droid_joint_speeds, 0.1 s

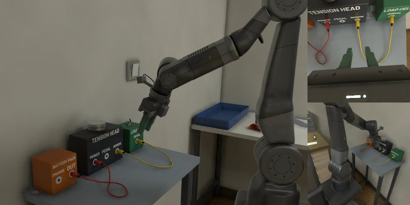R joints -11 10 108 -13 40 29, 485 -11 148, 40 -6 -91, -16 -99 0, 32. Torso joints 420. Camera 101 874 451, 36 -91 -21, -93 -37 2

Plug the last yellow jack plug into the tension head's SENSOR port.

done
